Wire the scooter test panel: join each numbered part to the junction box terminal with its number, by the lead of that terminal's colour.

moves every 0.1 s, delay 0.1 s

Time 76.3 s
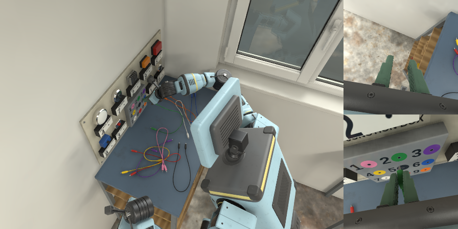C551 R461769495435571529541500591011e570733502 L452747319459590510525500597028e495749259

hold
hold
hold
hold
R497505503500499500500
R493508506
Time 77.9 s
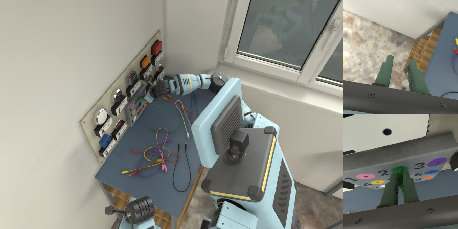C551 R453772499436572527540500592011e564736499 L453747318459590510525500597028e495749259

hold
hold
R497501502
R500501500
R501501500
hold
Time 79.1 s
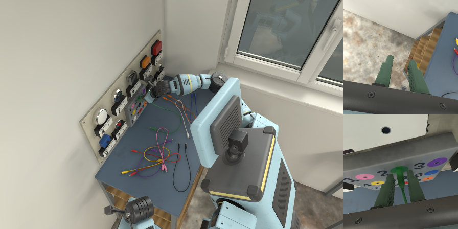C551 R454772499435571528540500592024e565736500 L452747319459591510525500597028e495749259

R501498499500500500504
R508491496
R517487491e513489504
R528498481500501500500e520491508
R534516472e520499510
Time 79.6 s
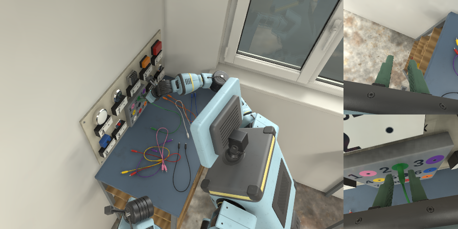C551 R459769496435570528540500592028e570733502 L452747319459591510525500597028e495749259

R531533470500501499500
R526545471
R522550472500501500500
R519551474e496519503
R514548478e492517500
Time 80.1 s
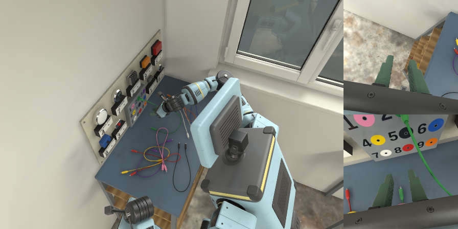C551 R474789480436570530542500591028e573740506 L452747319459591510525500597028e495749259

R509546483e489518498
R501537492500501499500
R495525499
R496513501
R499504501
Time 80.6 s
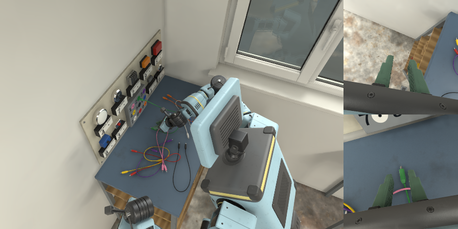C551 R476809475436571530543499590028e568748505 L452747319459591510525500597028e495749259

hold
hold
R494508503500501500500
R489516506
R491519504
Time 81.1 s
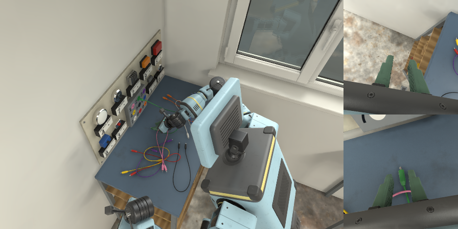C551 R474812476437571531543499590028e567750504 L452747318459590510525500597028e495749259

R495515502
R499510501500500501500e498503499
R500506500
hold
hold
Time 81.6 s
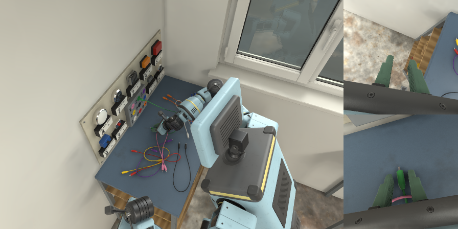C551 R472817477436570531543500590028e565752503 L452747318459591510525500597028e495749259

R500500500499500500472
hold
hold
hold
hold
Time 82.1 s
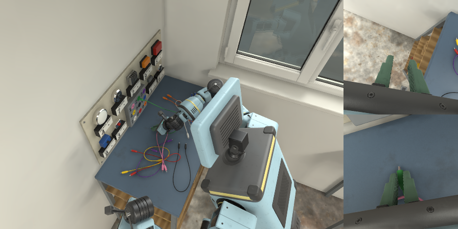C551 R472817477436571530543501590011e566752504 L452747318459591510525500597028e495749259

hold
R505489498
R510477496
R509462499
R506452503501499500500e514473503
R502447508e514471502
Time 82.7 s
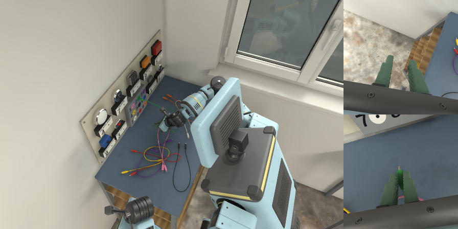C551 R476802477436570530543500590011e571745505 L452747319459590510525500597028e495749259

R498445511e513475501
R495445514e512477500
R494446515e509478498
R493446516e506479496
R491447517e503482495
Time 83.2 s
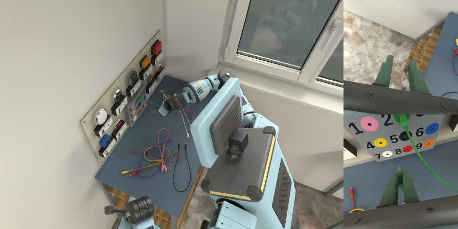C551 R473773484436571530542500591011e576732505 L452747319459590510525500597028e495749259

R489447517500499500500e500481493
R489449518
R487453518
R484464518
R482481515
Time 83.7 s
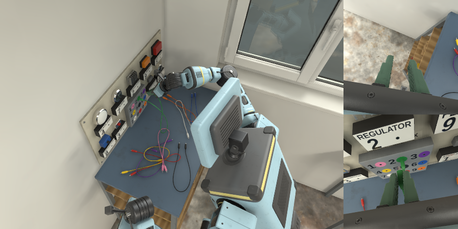C551 R466748494436571529541500591011e574724500 L453747318459590510525500597028e495749259

R483497511
R489504506
R496502502500499501500
R500500500
R501500500500500500500
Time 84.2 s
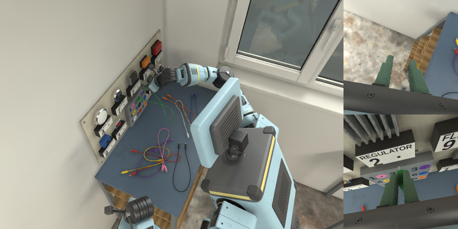C551 R461747496435570529541500591011e570725499 L452747319459590510525500597028e495749259

hold
hold
hold
hold
hold
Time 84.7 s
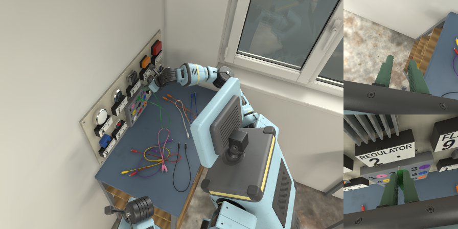C551 R462747496435571529541500591011e570725499 L452747319459590510525500597028e495749259

hold
hold
R496503503
R493505505
R491505506e494499496
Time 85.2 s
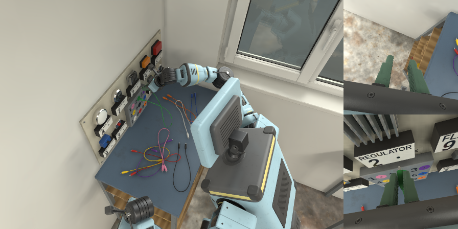C551 R460748498435571529541500591011e569726499 L452747318459590510525500597028e495749259

R491502505
R491499503500500500500
R492500503
R493500503
R493500503
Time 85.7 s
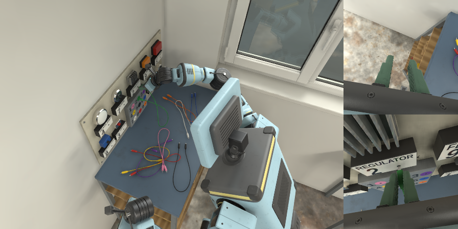C551 R456749500436571529541500591011e565726496 L452747319459590510525500597028e495749259

R491500505
R489501506
R491501505
hold
hold
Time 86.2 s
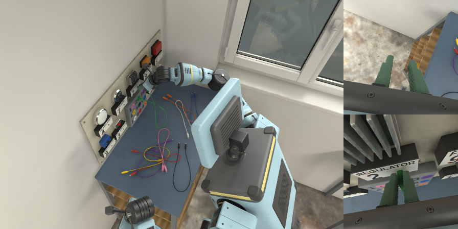C551 R454748500436572528541500591011e563726495 L453747318459590510525500597028e495749259

hold
R497501502
R500501501
R501501500
hold
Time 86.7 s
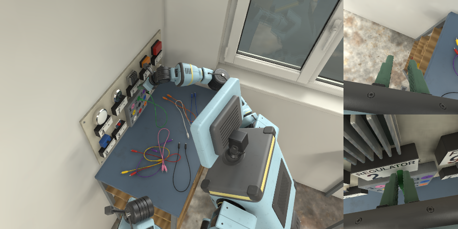C551 R454749500436571529541500591011e564726496 L452747318459591510525500597028e495749259

hold
hold
hold
hold
hold
